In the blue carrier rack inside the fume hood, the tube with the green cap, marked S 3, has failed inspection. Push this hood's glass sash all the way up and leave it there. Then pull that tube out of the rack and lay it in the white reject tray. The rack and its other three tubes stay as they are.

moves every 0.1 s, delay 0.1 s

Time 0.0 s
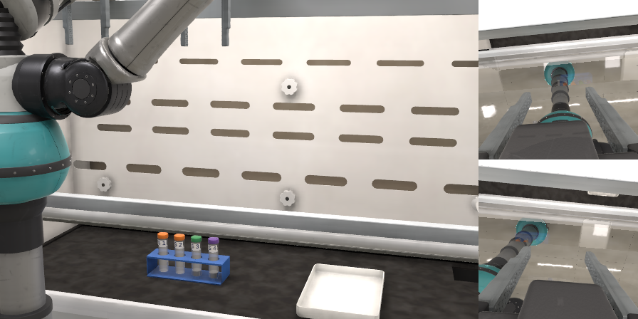C511 R483503563500600499596500471080e489470502 L415502585500600500596500472080e350458574

hold
R505506497500504500500 L495498502
R512514492500510499494 L487496504
R520525487501516499500 L479497504499500498500
R527534483501522499496e511521475 L475501503499500496500
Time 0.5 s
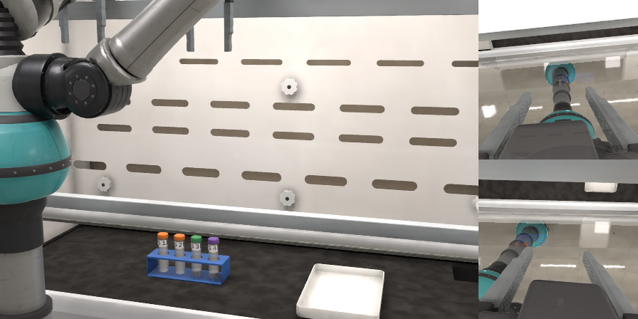C511 R486507561501600499592499462074e491472500 L412501586500600500596500472080e348458574

R530539482502525499500e507520470 L473503501498499493500
R529541482504525500496e507525469 L471503498497499491500
R527542483505524501500e511535471 L471501494497499490500
R526542485506524501500e510539473 L473498490496499489500
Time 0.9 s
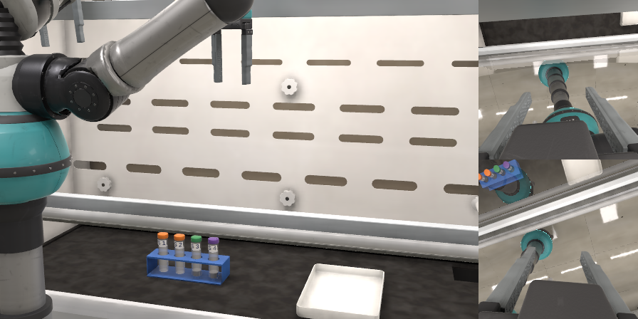C511 R498524553501600504573502432066e495482488 L400502586511599496596488473080e332462575

R524542487507522501496e502530472 L476495487496499488500
R522541489508521501500e490513469 L477493484496499488500e461524499
R520540489508520502495e483503470 L477491482496499487500e465528501
R521544489510521503500e481502471 L477490479495498486500e465531498
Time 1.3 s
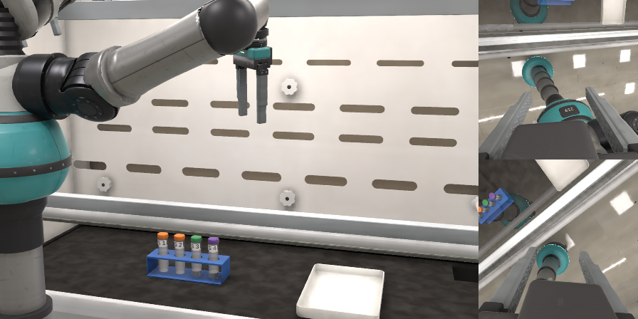C511 R509544548502599516544514411057e494494473 L388499579532594491591467476080e310474574

R521547490513521503495 L479488477494498485500e467531495
R520548490514520503500 L483489479495499488500
R520549492516520503496 L487492485497500491500
R520550494517520503500 L494496493
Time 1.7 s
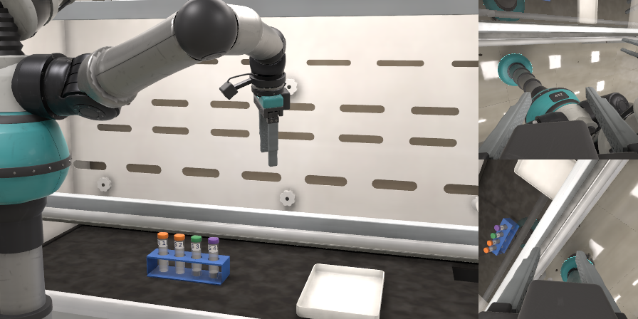C511 R516562544504594533518531407048e489496464 L381495571548587486584450481080e300483572

R519550494518520503496 L499499499499500499500
R519550493518520503500 L501500500
R518546493517519503497
R515538494514516502500
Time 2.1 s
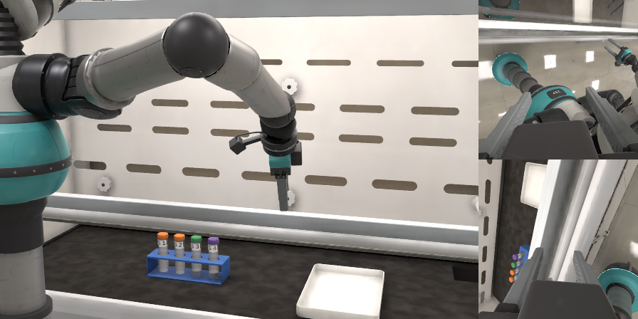C511 R525586542513582556487558419041e485504458 L380495570550585485583448481080e297486571

R511527496510511501500
R506514498
R502504499501502500500
R500500499
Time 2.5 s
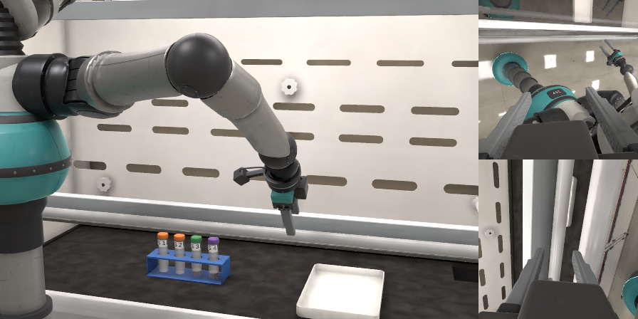C511 R528593541518576562478565427041e486509457 L380495570550585485583448481080e298486571

hold
R501501501
R502505505
R503510509
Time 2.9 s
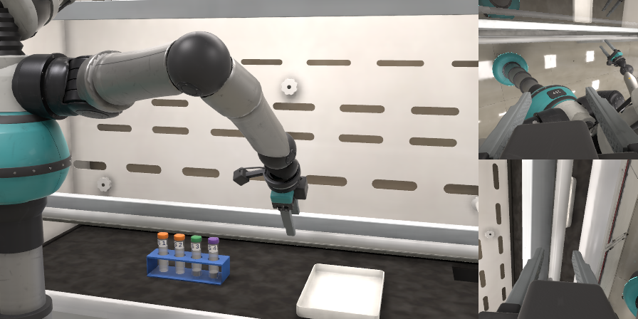C511 R528594541519576562478564427041e486509458 L380495570550585485583448481080e298486571

R503515512
R504517514
R504518514
R504516513
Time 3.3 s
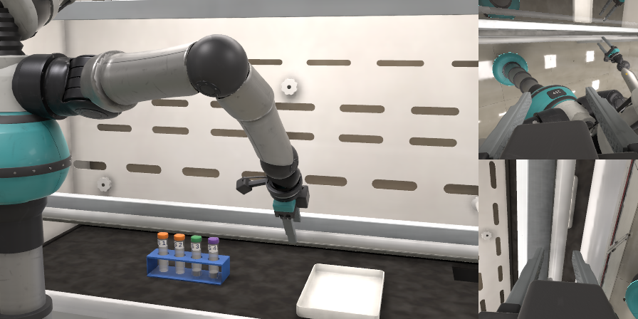C511 R530601547519577562478564427041e494510466 L380495570550585485583448481080e298486571

R503512510
R503508506
R502505504
R501503502
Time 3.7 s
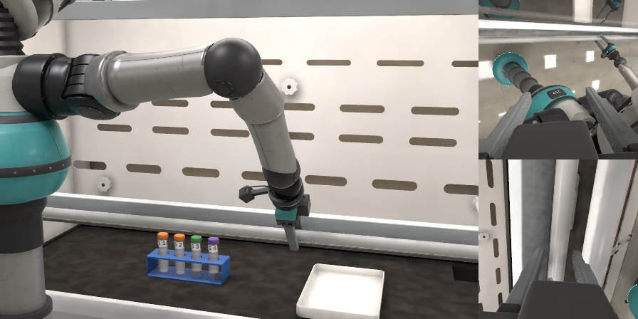C511 R531605550519577561478564427041e498511471 L380495570550585485583448481080e298486571

Re501503499
hold
R500500500
R500500500500500500460
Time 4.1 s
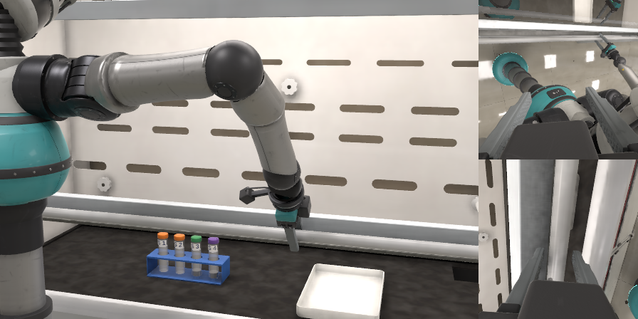C511 R531605551519577562478564427041e498511471 L380495570550585485583448481080e298486571

hold
hold
hold
hold
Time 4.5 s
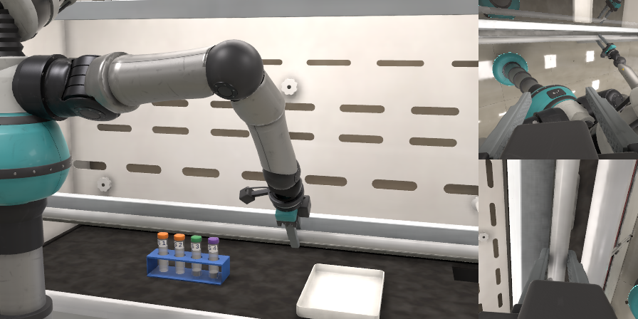C511 R531605551519577562478564427025e498511471 L380495570550585485583448481080e298486571

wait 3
R500496499
R500492499
R500485499
R500476499
R500467499
